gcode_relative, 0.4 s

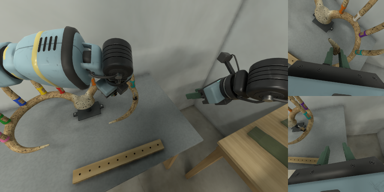R 511 -190 231, 57 36 -74, 53 -85 0, 41. L 535 119 222, 41 28 -87, 74 -66 14, 18. Base. Head 0 46. Camera 200 0 538, 70 0 -72, 0 -100 0

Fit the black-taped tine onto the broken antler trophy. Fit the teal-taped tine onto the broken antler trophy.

T2 G91 G1 X11.0 Y-67.8 Z7.6 A12.0 B-2.6 C-7.2 S1.2
